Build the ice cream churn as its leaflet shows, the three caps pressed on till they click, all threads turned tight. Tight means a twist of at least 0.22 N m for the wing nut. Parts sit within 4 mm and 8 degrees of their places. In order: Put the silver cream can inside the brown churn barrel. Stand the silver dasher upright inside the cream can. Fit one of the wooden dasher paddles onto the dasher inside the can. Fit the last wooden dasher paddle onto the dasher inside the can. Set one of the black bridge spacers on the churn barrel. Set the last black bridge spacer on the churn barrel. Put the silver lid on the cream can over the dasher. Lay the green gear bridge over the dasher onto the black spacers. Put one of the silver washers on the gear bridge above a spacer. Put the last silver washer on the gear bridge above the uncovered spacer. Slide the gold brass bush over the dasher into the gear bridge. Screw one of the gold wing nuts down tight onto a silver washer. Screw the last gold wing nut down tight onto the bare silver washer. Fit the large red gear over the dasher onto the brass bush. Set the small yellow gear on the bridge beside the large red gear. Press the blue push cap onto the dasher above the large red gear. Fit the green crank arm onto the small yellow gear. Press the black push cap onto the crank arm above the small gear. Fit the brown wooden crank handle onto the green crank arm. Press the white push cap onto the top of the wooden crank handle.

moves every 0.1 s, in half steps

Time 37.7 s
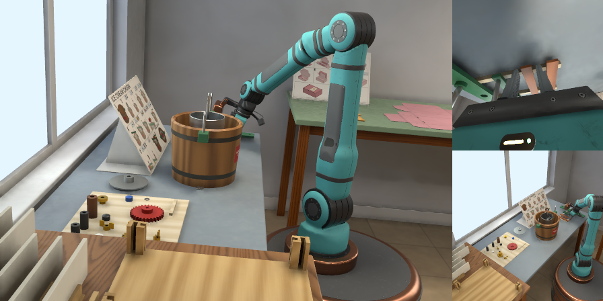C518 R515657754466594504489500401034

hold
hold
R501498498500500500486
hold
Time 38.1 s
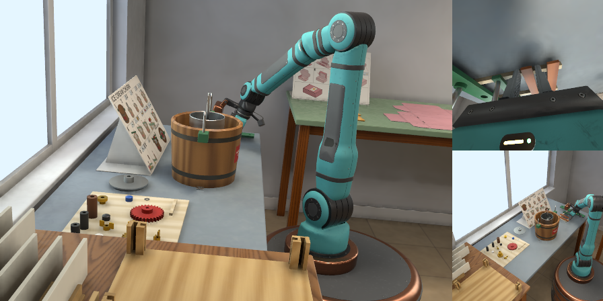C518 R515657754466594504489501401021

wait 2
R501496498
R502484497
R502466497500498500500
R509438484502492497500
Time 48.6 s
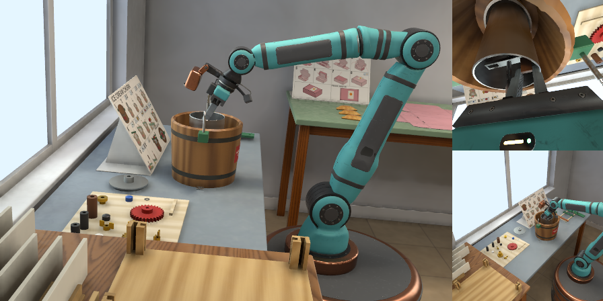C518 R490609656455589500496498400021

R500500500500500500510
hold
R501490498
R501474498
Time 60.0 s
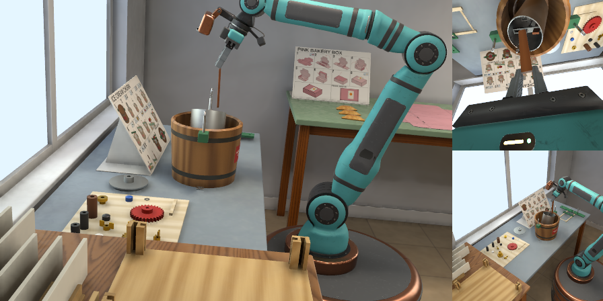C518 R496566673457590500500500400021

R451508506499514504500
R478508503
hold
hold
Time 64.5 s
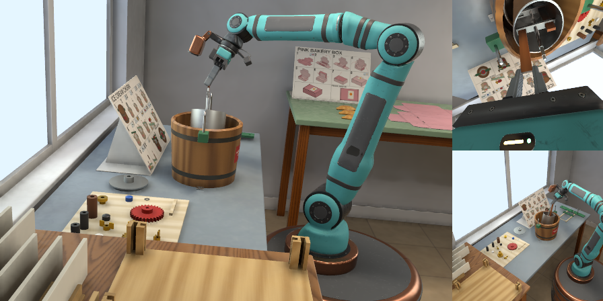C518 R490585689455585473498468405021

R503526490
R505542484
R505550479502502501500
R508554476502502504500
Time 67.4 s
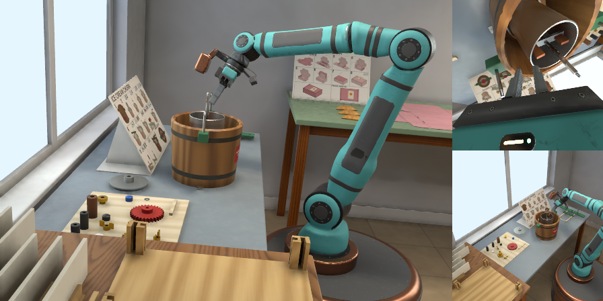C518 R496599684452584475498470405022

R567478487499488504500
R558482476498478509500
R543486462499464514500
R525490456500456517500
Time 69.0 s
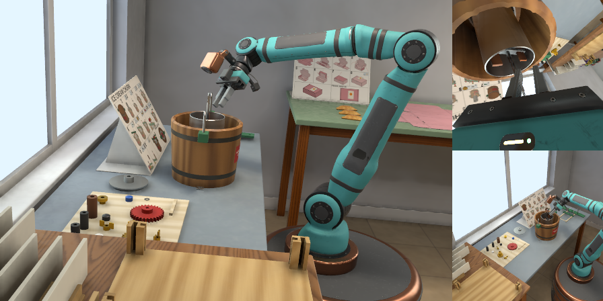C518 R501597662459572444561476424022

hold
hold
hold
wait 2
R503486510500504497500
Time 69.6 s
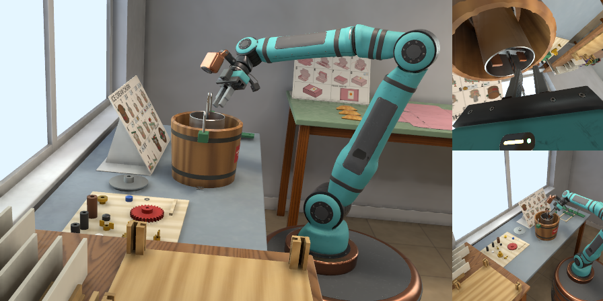C518 R501597662459572444561476424022

R506474519498510489500
R505470526496524475500
R503472527493540462500
R501480523493552452500
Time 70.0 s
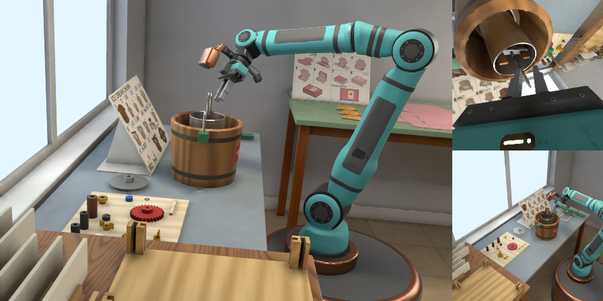C518 R501592667462577449542465416022

R499486519494560448500
R497492518496564448500
R496496515497568450500
R496498512497570453500
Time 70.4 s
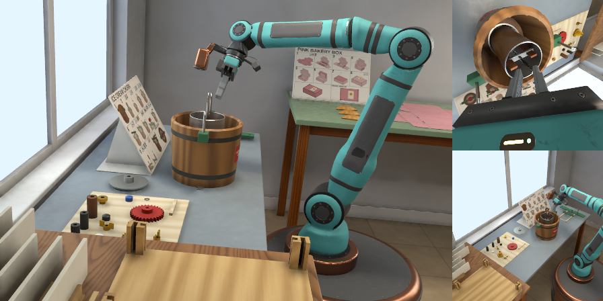C518 R500591670470587460493456410022

R497500510499572454500
R497500510502574457500
R494502511504574458500
R494504511506576462500
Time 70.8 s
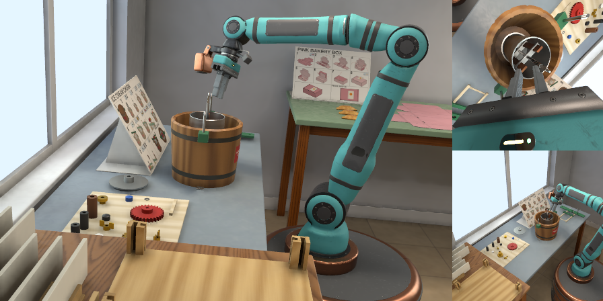C518 R499591672480594472444466425022

R493506510506576465500
R494506508509578467500
R494508508511578468500
R491514506513580472500
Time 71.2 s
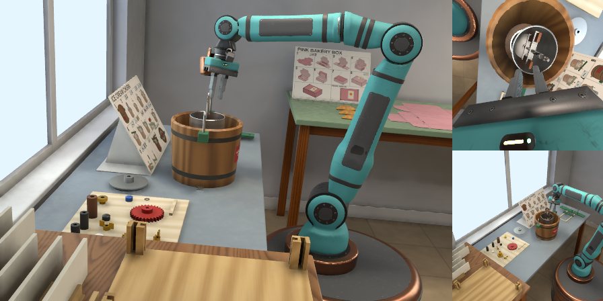C518 R498593673489598486410484460022

R488518506515578476500
R486526502515574479500
R484534501515566484500
R484538498511546488500
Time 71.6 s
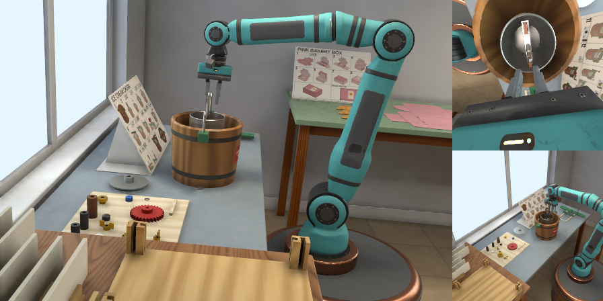C518 R495599674498600498400498502022

R488534496508526493500
R494522495
R498510496
hold
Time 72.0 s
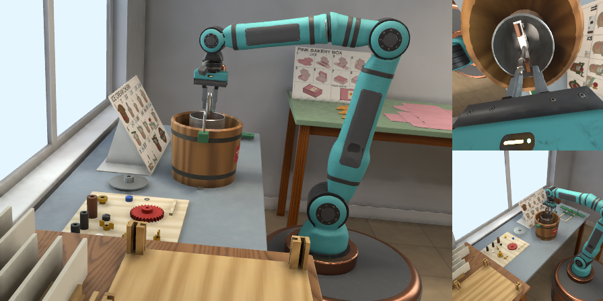C518 R493603673500600500400500509022

hold
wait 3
R502506501503498500500
R502516501504496501500
R502526501506496499500
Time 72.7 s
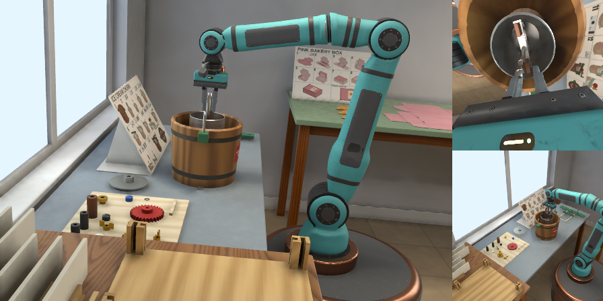C518 R493604673500600502400500508022

R502528501
R502524501
R501518498
R503510500
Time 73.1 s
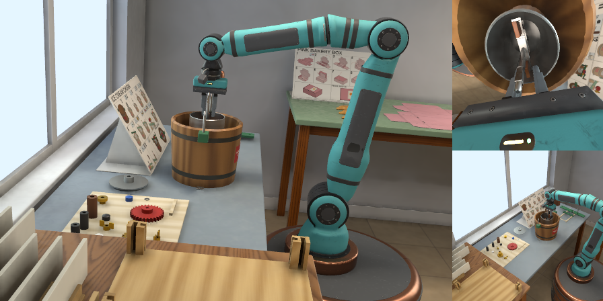C518 R493609674501600503400500507022

hold
hold
hold
R501498498500500500478
hold
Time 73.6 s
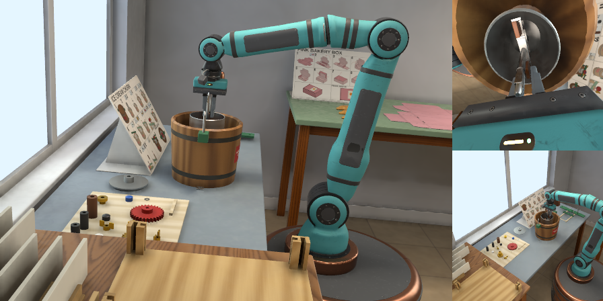C518 R493609674501600503400500507006

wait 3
R503496500
R502494501
R502494501497500500500
R502496501494500501500
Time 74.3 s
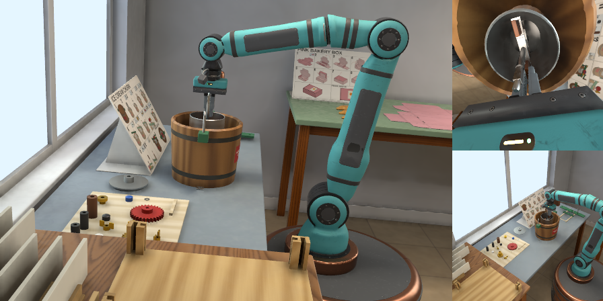C518 R493609674501600503400500507006

R502498501493500502500
R502498504493500502500
R503498502494500501500
R502498501
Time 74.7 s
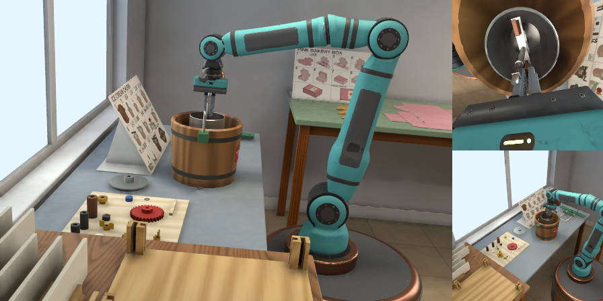C518 R493609674500600498400500507006

hold
R501502498
R503504500
R503506500
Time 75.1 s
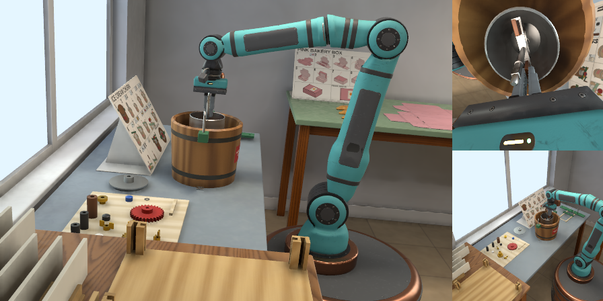C518 R493609674500600498400500507006

R502506501
R500504500
R501502498
hold
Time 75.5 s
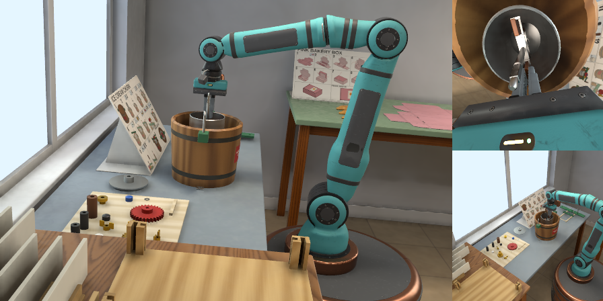C518 R493611674500600498400500507006

R503498500
hold
hold
hold
R501498498500500500517
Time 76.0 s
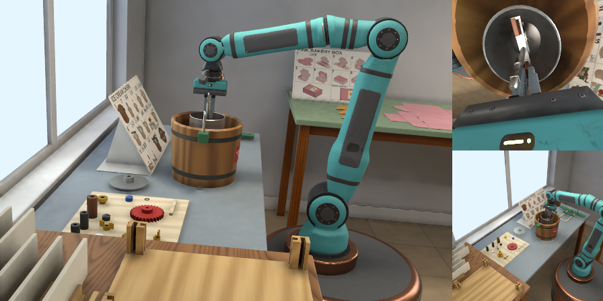C518 R493611674500600498400500507006

hold
hold
R502498501
R502496501
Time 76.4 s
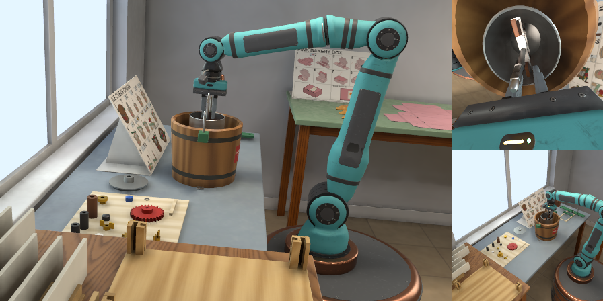C518 R493611674500600498400500507023

R502482501
R503460500
R503426500
R503400500
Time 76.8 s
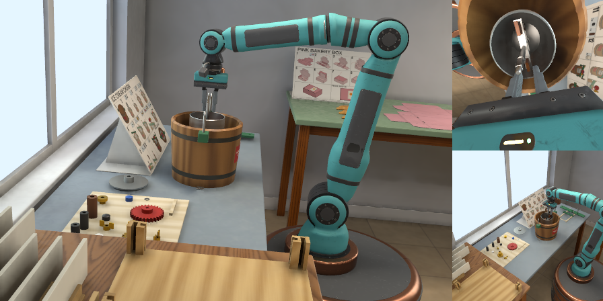C518 R493602674500600498400500507023

R501390498
R500396497
R497416488500498500500
R487438473500494500500
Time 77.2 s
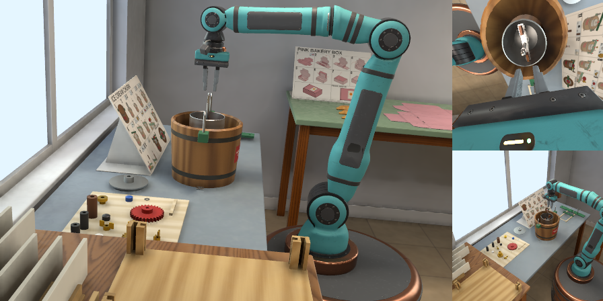C518 R493585673500600498400500507023

R471462441500490500500
R454482411500486500500
R441500384500482500500
R434510371500476500500
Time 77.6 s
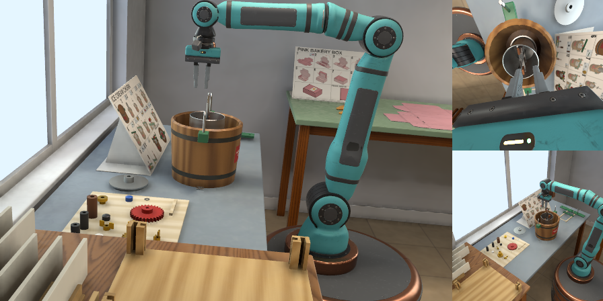C518 R484582657500600499400500497023

R433518366499472502500
R431524364499470502500
R431528364499468502500
R431532364499466502500
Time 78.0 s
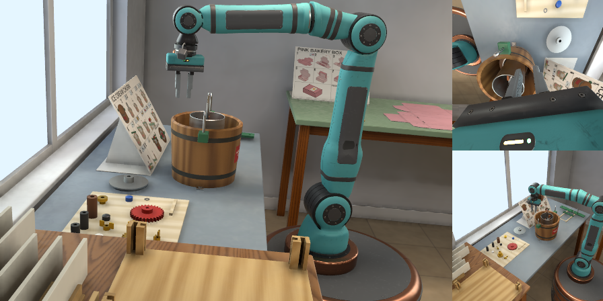C518 R472587633500600499402500479023

R429536363499464502500
R431538364499464502500
R430540366499462502500
R432542367499462502500
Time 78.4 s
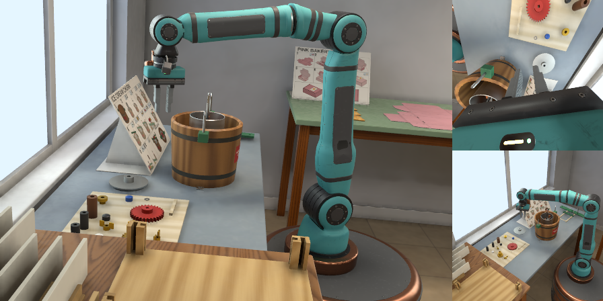C518 R459593609500600500410500457023

R433544368498462499500
R433546368498462499500
R432550370499460502500
R434552371499460502500
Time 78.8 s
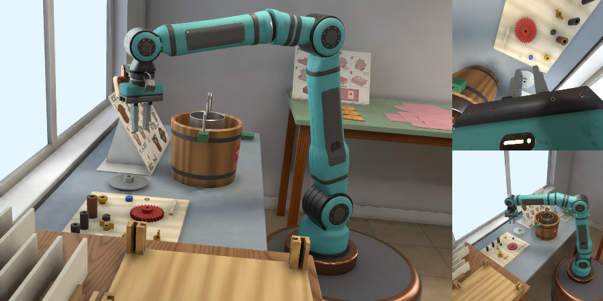C518 R447602586500600500423500437023

R434554374499462502500
R434558374499464502500
R434562374499464502500
R434566377497466500500
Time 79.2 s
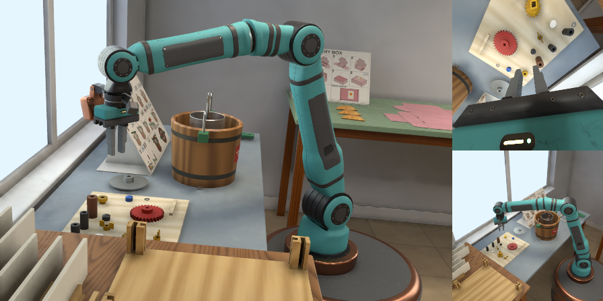C518 R435612563500600501439500421023

R436572381498468499500
R440578383500468500500
R442586390499472502500
R446590398499474502500
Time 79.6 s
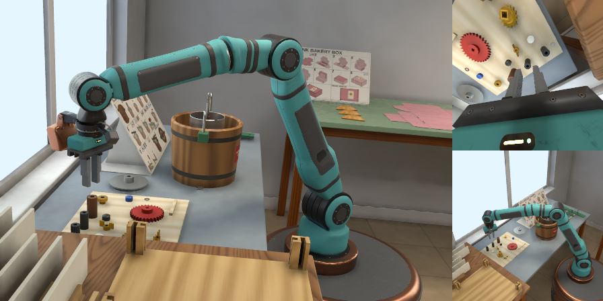C518 R424627542500600501455501411023

R457592421499480502500
R470588440499484502500
R484570468499490502500
R492550487497494500500
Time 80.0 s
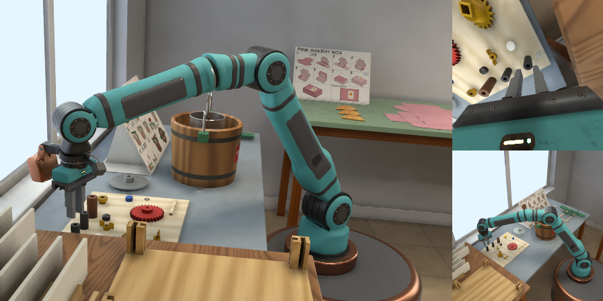C518 R419642532500600501464501407023

R498528496
hold
R502500501500500500500
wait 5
R502494501
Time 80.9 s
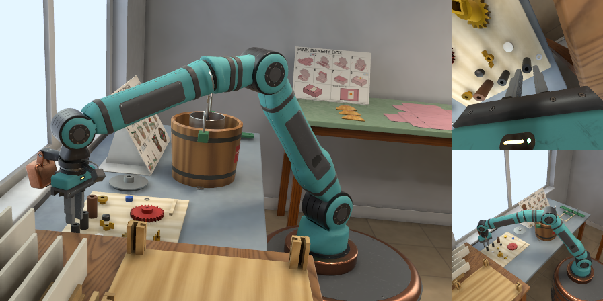C518 R418645532500600500464500407023

hold
hold
hold
R502496501500500500513
hold
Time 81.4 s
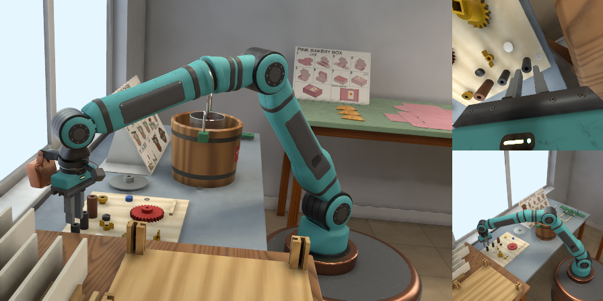C518 R418644532500600500464500407026

hold
hold
R503498502
R502508504
R502518504
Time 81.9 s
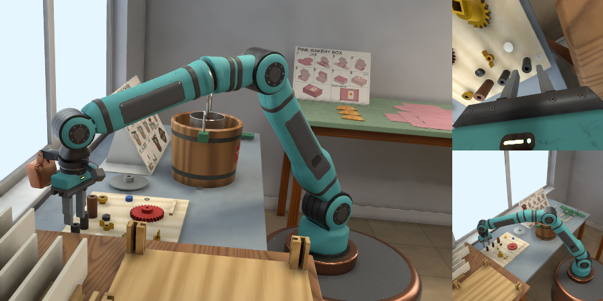C518 R418645532500600500464500407036

R502530504
R502536504
R500532503
R500524503
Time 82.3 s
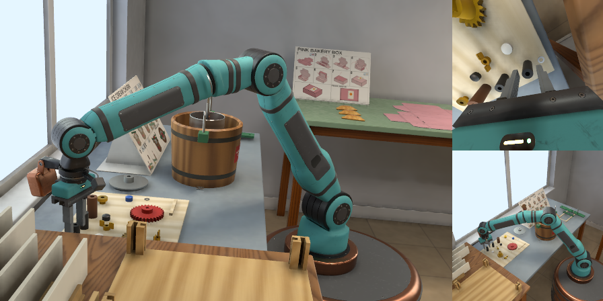C518 R418651532500600500464500407036

hold
hold
hold
R502496501499500502464
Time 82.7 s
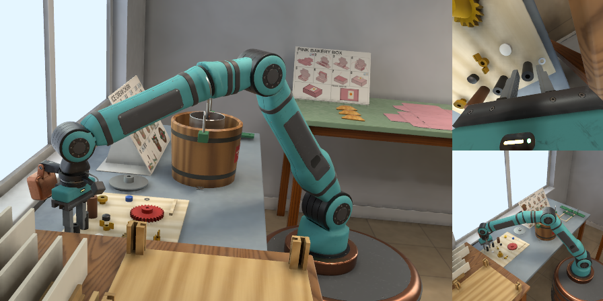C518 R418653532500600500464500407036

hold
hold
hold
R502494501
R503480500
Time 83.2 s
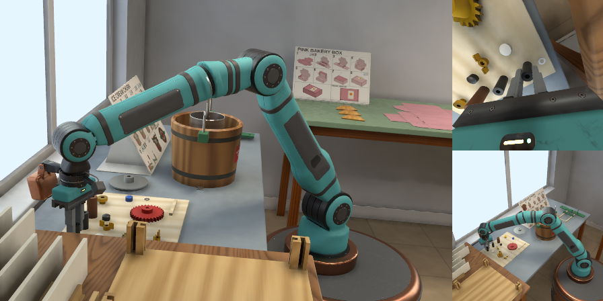C518 R418653532500600500464500407019

R503462502
R508444513
R513436530
R528430560
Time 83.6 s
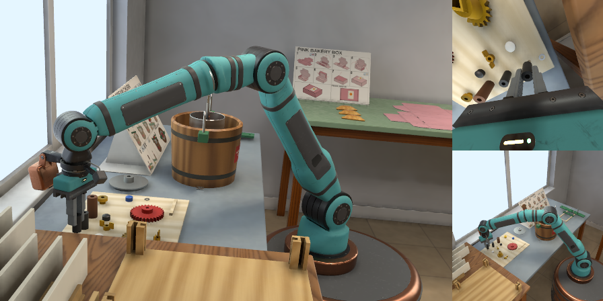C518 R419645534500600500464500407019

R541428590
R553428614501502498500
R559432626
R560436631503504500500
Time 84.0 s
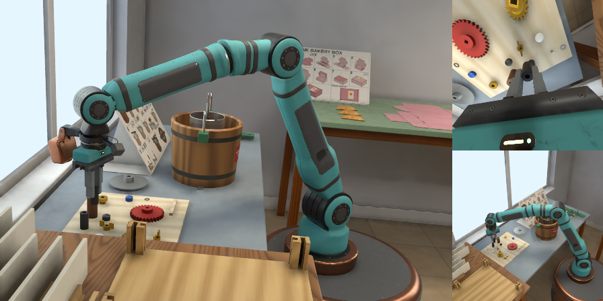C518 R427633552500600500464500407019

R560438634
R560440634502504501500
R561442637500504500500
R562446635
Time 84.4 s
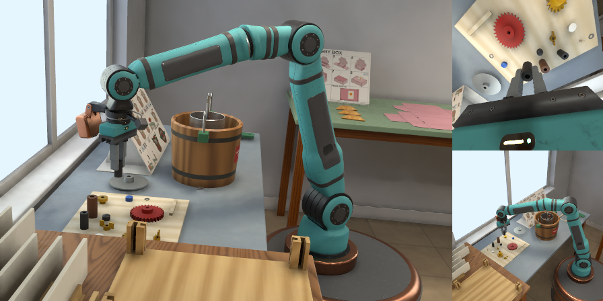C518 R437623576500600500461500408019

R561446637500504500500
R561446637
R562446638503504500500
R562448638503504500500
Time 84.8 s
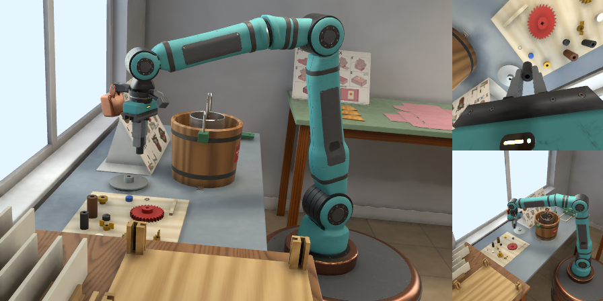C518 R448614601500600500459499409019

R562450638
R562450638500504500500
R562450638500504500500
R561450637501504498500
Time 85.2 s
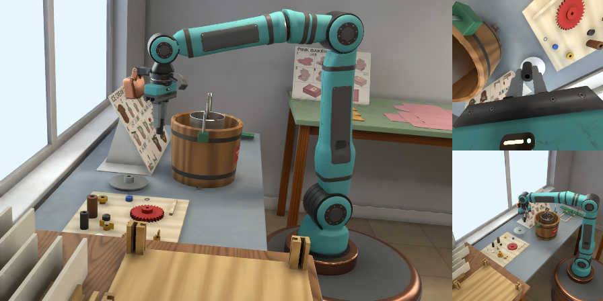C518 R459605625499600499457499410019

R562452638503504500500
R561452640503504500500
R561452640
R561454640501504498500
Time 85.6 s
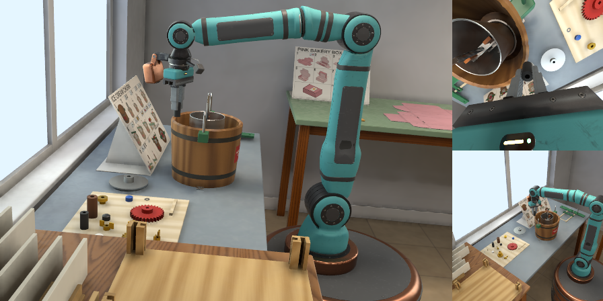C518 R469597650500600500455499411019

R562454638
R562454638503504500500
R561454640
R561456637502502501500
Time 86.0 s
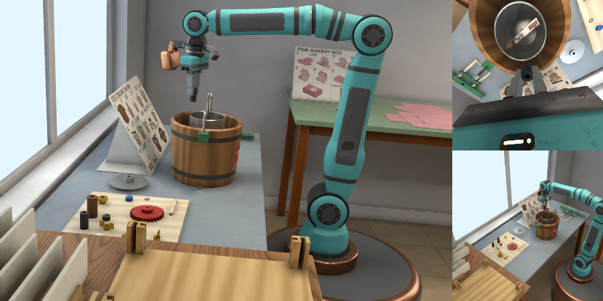C518 R480589674500600500453500412019

R558460633
R552466615501502498500
R543472597
R528486566
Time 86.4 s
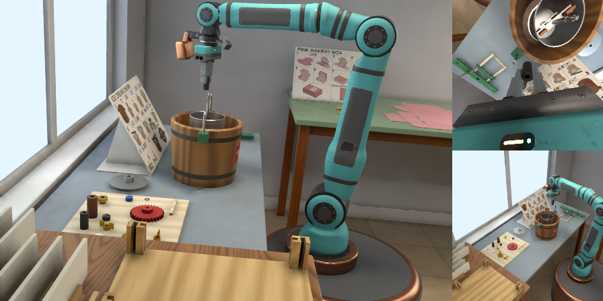C518 R490584695500600499452499412019

R517498540
R509502519
R504502508
hold
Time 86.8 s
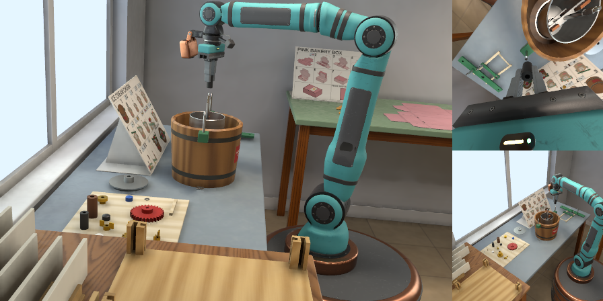C518 R492584701500600500452500412019

hold
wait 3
R501498496
hold
hold
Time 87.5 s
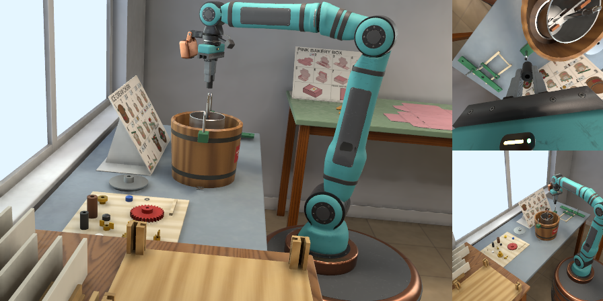C518 R492584701500600500452500412019

hold
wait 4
R510506497
R516512495502502501500
R516514495
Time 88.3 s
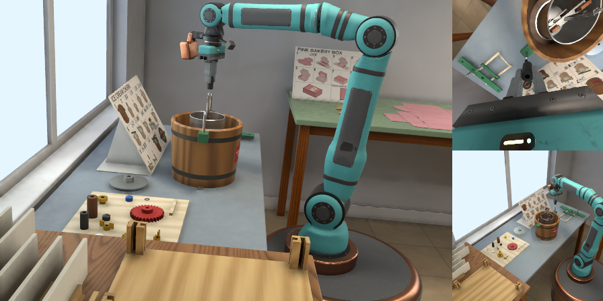C518 R493585700500600500452500412019

R514514495
R507522498
R504530498
R503530500
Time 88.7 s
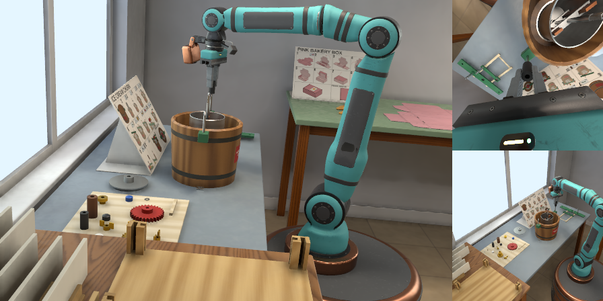C518 R494589700500600501451500413019

R501522498
R501512498
hold
R502500501
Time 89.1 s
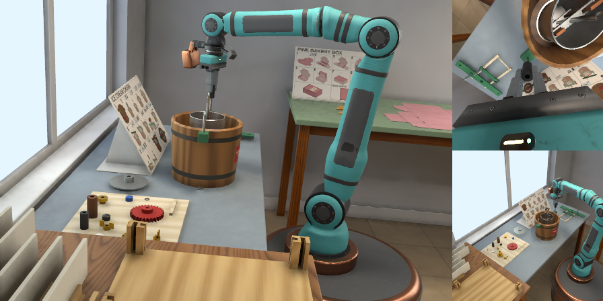C518 R494592700500600501451501413019

hold
hold
hold
R501514498
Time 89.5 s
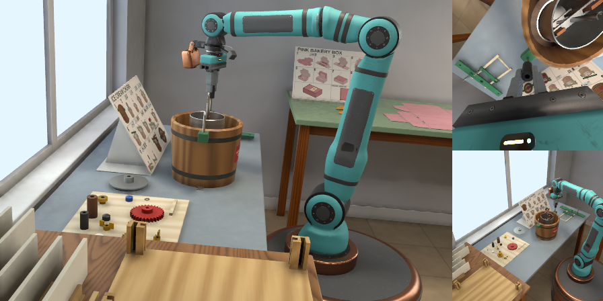C518 R494593700500600501451500413019

R501534498
R501552498
R503558500
R503550500
